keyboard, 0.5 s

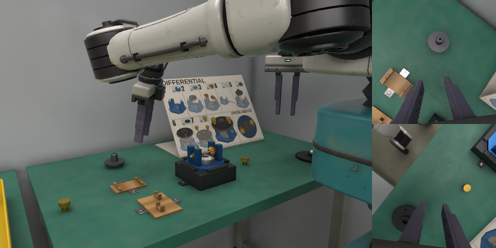R 303 168 887, 0 100 0, -90 0 43, 32. L -134 227 843, -20 96 17, 20 -13 97, 42. Base. Camera 351, 0 23 97, 100 1 0

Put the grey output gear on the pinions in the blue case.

L> a54 f24 w31 e18 j9
